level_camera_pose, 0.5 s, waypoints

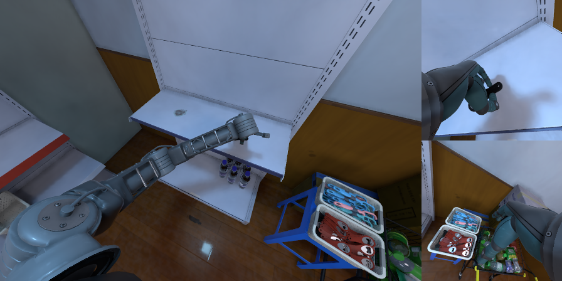R 623 354 -28, 0 100 0, 72 0 70, 96, tips 15 -12 123, 21 106 124, 4 106 125, -13 107 122. L 153 550 439, 0 100 0, -18 0 -98, 9, tips 18 -29 107, 19 -63 108, 7 -45 63, -10 -43 56. Base. Head 46 52. Camera 1479, 0 79 62, 100 0 0
R656589243500600500572500570096t500500500i500500500m500500500r500500500 L538637360500600500482500402009t500500500i500500500m500500500r500500500 B500500500 E500500

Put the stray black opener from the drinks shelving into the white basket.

L538637360500600500482500402000t499494496i501508496 B551366531
